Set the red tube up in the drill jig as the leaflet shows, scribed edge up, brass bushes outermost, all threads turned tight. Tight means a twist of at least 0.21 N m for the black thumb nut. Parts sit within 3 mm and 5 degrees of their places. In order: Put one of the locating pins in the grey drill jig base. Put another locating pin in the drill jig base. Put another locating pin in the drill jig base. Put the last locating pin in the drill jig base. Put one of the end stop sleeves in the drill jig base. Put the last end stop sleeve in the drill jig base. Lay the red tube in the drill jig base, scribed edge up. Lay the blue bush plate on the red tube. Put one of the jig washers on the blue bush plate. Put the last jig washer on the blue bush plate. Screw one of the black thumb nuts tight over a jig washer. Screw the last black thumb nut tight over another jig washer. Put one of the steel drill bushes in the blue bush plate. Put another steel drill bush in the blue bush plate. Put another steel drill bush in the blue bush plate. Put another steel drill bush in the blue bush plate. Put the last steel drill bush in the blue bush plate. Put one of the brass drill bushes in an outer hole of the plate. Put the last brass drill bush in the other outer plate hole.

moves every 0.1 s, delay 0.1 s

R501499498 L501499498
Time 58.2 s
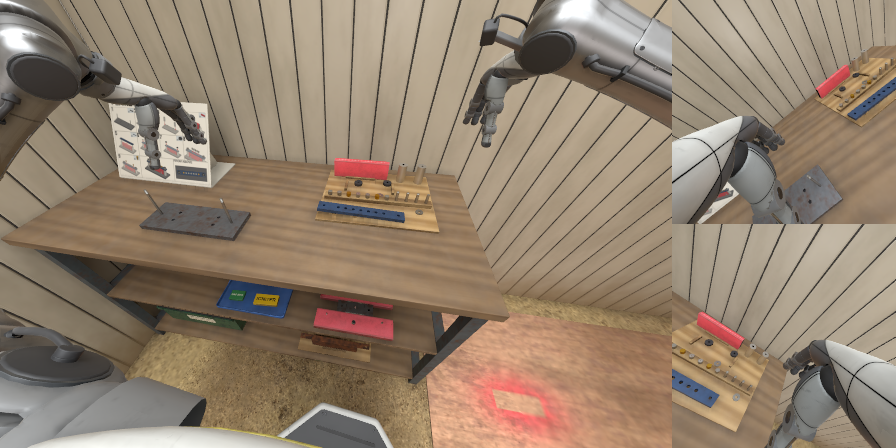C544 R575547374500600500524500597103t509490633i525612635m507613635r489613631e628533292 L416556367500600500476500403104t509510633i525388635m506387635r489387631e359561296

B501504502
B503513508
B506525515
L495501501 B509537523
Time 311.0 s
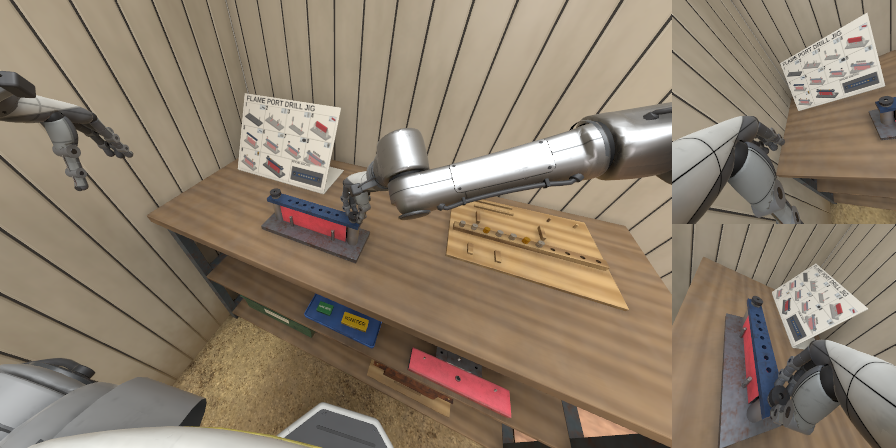C544 R513598362501600499463501593021t515530634i527569636m506567635r489544563e604523308 L386558353500600500511500401104t509510633i525388635m506387635r489387631e350564271

R499499498500525500500t503532487m500487494
R499499498500525499500t503532487r500501498e479496509
R500498499500525499500t503532487
R501498499500525499500t503532488m500485494r499502499
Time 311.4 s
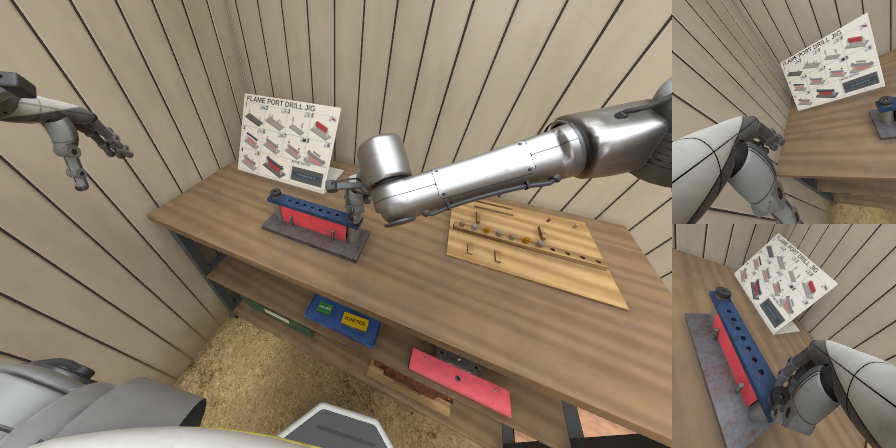C544 R513598362500600499498501600021t515531634i527568635m506569635r489546560e597522312 L386558353500600500511500401104t509510633i525388635m506387635r489387631e350563271

R501499499500525500500t503532488
R501499499500525500500t503532488i496483494m500484493e475495508
R501499498500525499500t503532488
R501499498500524499500t503532488
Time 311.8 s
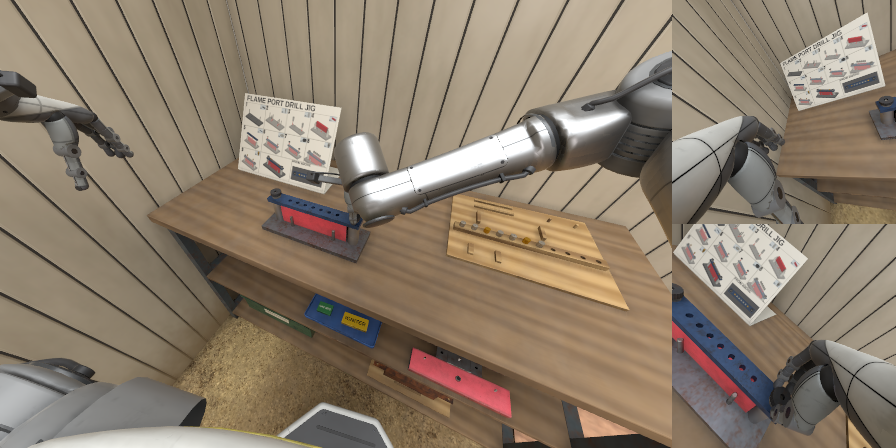C544 R513598362500600499533502594021t515530634i528567635m507569635r488547560e588521315 L386558353500600500511500401104t509510633i525388635m506387635r489387631e350563271

R501499498500517499500t503532488i495484494
Rt503532488
Rt503532488m499482492
Rt503531488
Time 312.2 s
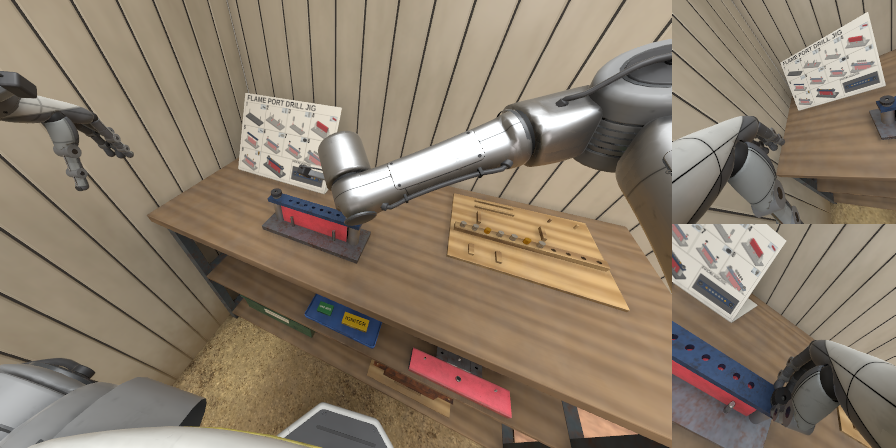C544 R513598362500600499547501588021t515531634i526566635m506571635r488547560e584521316 L386558353500600500511500401104t509510633i525388635m506387635r489387631e351563270

R502499498500500500500t503531488m500481492
Rt503531488
Rt503531488
Rt503531488
Rt502528490i497486495m498483493
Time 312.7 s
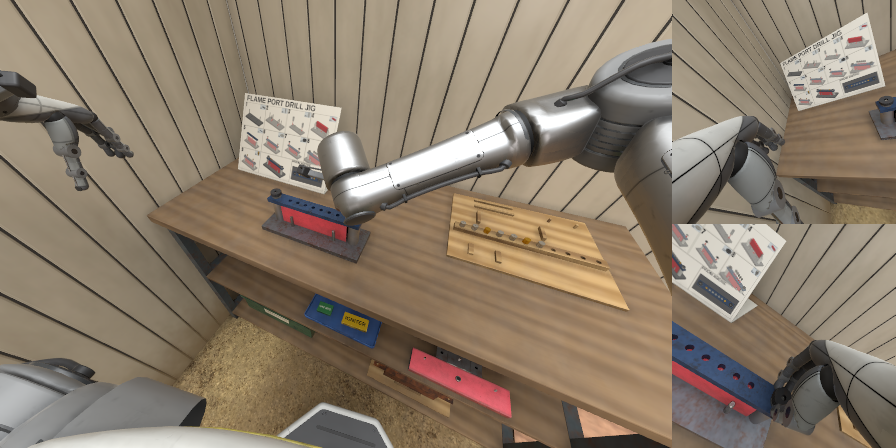C544 R512598362500600499547501588021t515531634i526566635m507571636r488547560e584521316 L386558353500600500511500401104t509510633i525388635m506387635r489387631e351563270

Rt501513496i498494498m499492497
R504499497500501500500t500499500i500501500m501500500
R504499497500502500500m501500500
Rm501500500
Rt500500499i499499500m500501500
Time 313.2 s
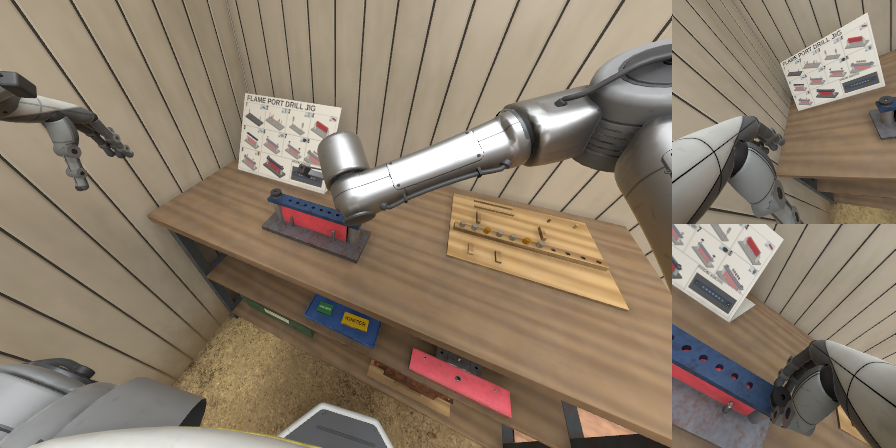C544 R513598362500600499548501587026t515528634i527570636m508572636r488547560e583521316 L386558353500600500511500401104t509510633i525388635m506387635r489387631e350563271

R502499498t500499500i499500500m500502500
R501497498t499496499i499505499m500505499r500499502
R501496499t499493500i499510499m499507500r501498506
R501489499t499493500i499512499m499507500r501497507
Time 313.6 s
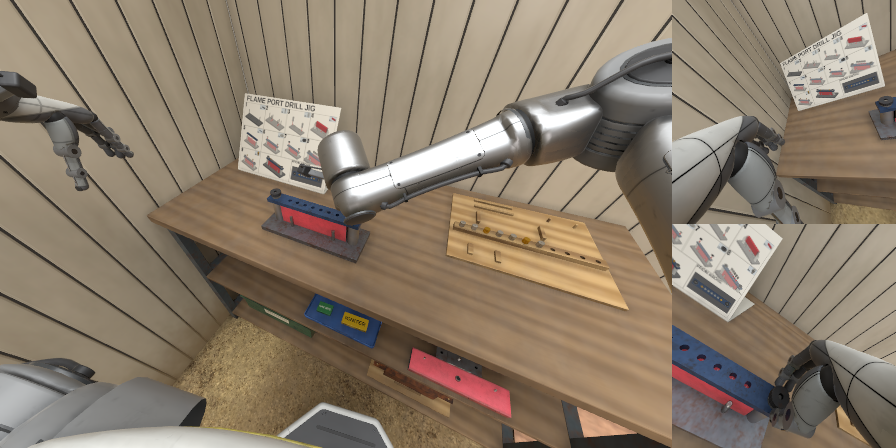C544 R513598362500600499548501588035t514524634i526575635m508577635r489546562e584520316 L386558353500600500511500401104t509510633i525388635m506387635r489387631e350563271

R502480499t499496500i500506500m499503500r500498507
R508474500t500499500i500501500r500499505
R518472502
R527476504r500500502
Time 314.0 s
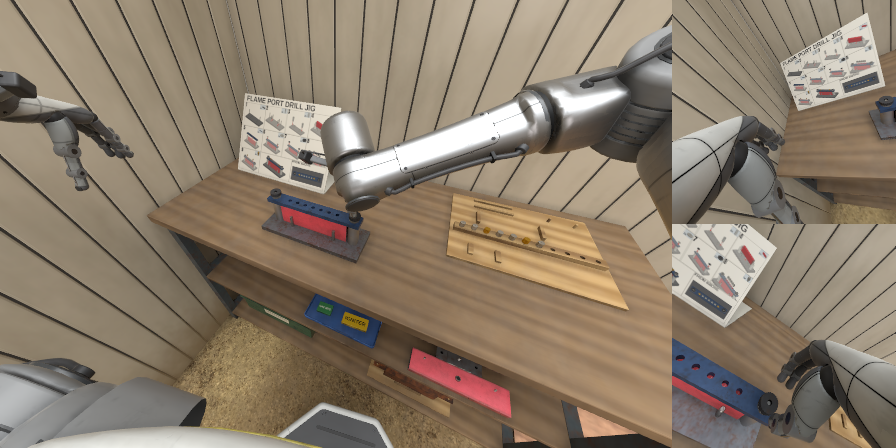C544 R517588363500600499548501588043t514521634i526581635m507580635r489544570e588515313 L386558353500600500511500401104t509510633i525388635m506387635r489387631e351563271

R531485504e523492488
R523493502
R510497500
hold
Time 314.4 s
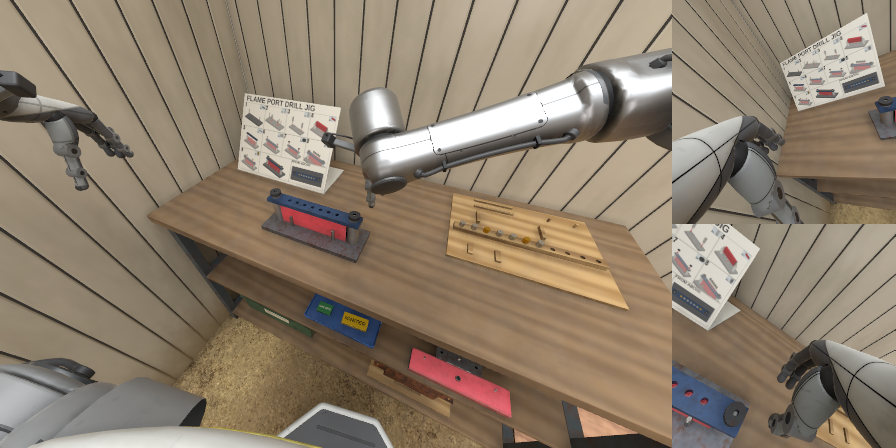C544 R525584364500600499548501588043t514521634i526581635m507580635r489544571e594513309 L386558353500600500511500401104t509510633i525388635m506387635r489387631e350563271

hold
hold
Rt500499501i500502501m500498499
Rt498491502i497511503m499485491
